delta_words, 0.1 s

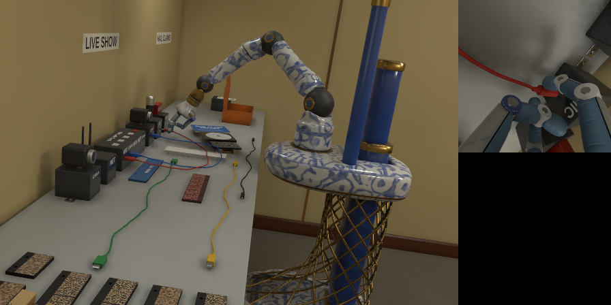R -191 470 1927, -47 88 6, -87 -48 9, 31, tips 0 28 102, 18 10 146, -19 11 146. Base. Camera 508, 3 27 96, 99 -12 0

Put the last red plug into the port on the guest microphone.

R right 4 down 3 away 1 tipleft 2 close 1t500500500i500500500m500500500 B500500500
